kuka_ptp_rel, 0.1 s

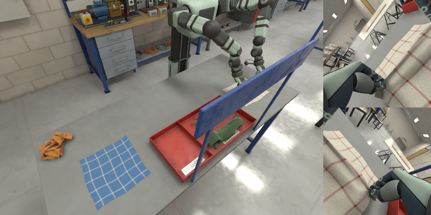R joints 97 4 49 84 45 26 -10, 564 -35 52, 0 -1 -100, 100 0 0, 0, tips 12 33 104, 18 43 106, 5 42 105, -11 38 102. L joints 109 12 22 96 19 23 -11, 562 167 51, -1 0 -100, -100 0 1, 0, tips 13 -31 105, 18 -41 105, 3 -42 105, -11 -39 103. Torso joints 835. Base. Camera 963 -925 770, -58 39 -72, 56 83 -1

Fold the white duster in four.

R: PTP_REL {A1 0.87, A2 0.30, A3 0.36, A4 0.72, A5 0.41, A6 -0.20, A7 0.31}
L: PTP_REL {A1 1.02, A2 0.08, A3 0.15, A4 0.71, A5 0.37, A6 -0.08, A7 0.26}
